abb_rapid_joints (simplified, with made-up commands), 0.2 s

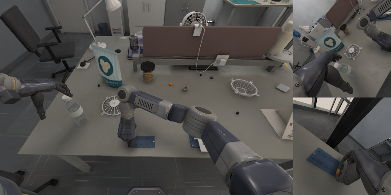R joints -10 62 -71 52 89 -105 -117, 371 71 28, 0 0 -100, -100 1 0, 28, tips 15 17 124, 15 76 125, 6 45 63, -10 41 56, -22 42 51. L joints 78 63 -47 111 79 -101 -7, 407 339 254, 0 0 -100, -91 42 0, 96, tips 15 12 123, 21 -106 124, 4 -106 125, -13 -107 122, -28 -104 102. Torso joints 516. Base. Head 0 48. Camera 112 2 625, 67 0 -75, 0 -100 0
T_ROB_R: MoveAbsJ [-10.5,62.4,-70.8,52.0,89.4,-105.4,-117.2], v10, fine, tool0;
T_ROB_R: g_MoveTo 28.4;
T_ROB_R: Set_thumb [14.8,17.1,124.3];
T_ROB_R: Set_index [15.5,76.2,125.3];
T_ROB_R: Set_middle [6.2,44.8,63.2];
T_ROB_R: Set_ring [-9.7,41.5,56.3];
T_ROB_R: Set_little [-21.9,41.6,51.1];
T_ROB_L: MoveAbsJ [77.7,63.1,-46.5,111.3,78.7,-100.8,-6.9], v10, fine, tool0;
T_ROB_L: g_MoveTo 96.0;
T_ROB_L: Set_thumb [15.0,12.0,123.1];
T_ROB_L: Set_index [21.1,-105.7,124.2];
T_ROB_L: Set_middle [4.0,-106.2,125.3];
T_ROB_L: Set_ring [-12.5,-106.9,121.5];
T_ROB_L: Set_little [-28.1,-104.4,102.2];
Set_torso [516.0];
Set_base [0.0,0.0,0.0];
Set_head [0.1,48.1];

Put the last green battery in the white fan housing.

T_ROB_R: MoveAbsJ [-4.2,60.9,-69.3,59.3,89.5,-104.9,-108.6], v150, fine, tool0;
T_ROB_R: g_MoveTo 13.7;
T_ROB_R: Set_thumb [15.8,30.9,122.4];
T_ROB_R: Set_index [16.6,62.8,123.1];
T_ROB_R: Set_middle [6.1,44.4,63.3];
T_ROB_R: Set_ring [-10.2,42.8,55.7];
T_ROB_R: Set_little [-21.6,41.7,50.9];
T_ROB_L: MoveAbsJ [77.6,63.1,-46.6,111.4,78.7,-100.8,-6.7], v10, fine, tool0;
